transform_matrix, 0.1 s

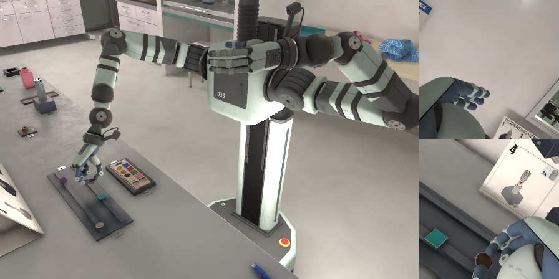R 588 -157 37, 3 36 -93, 100 -9 0, 8, tips 15 24 91, 15 52 92, 6 37 54, -8 34 48. L 420 214 479, 37 -93 -4, -93 -37 -2, 81, tips 13 10 103, 18 -89 104, 3 -89 105, -11 -90 102. Base. Camera 926 651 670, -63 -58 -52, -68 73 0
right matrix: 0.084 0.996 0.027 0.588 0.930 -0.088 0.357 -0.157 0.358 -0.005 -0.934 0.037; gripper: 0.008; thumb: 0.015 0.024 0.091; index: 0.015 0.052 0.092; middle: 0.006 0.037 0.054; ring: -0.008 0.034 0.048
left matrix: -0.003 -0.929 0.371 0.420 -0.042 -0.371 -0.928 0.214 0.999 -0.018 -0.038 0.479; gripper: 0.081; thumb: 0.013 0.010 0.103; index: 0.018 -0.089 0.104; middle: 0.003 -0.089 0.105; ring: -0.011 -0.090 0.102
base: 0.000 0.000 0.000

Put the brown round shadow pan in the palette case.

right matrix: 0.086 0.996 0.020 0.548 0.933 -0.087 0.350 -0.122 0.350 -0.012 -0.937 0.037; gripper: 0.000; thumb: 0.015 0.028 0.089; index: 0.016 0.046 0.089; middle: 0.006 0.037 0.053; ring: -0.008 0.035 0.047
left matrix: -0.003 -0.929 0.371 0.420 -0.043 -0.371 -0.928 0.214 0.999 -0.019 -0.039 0.479
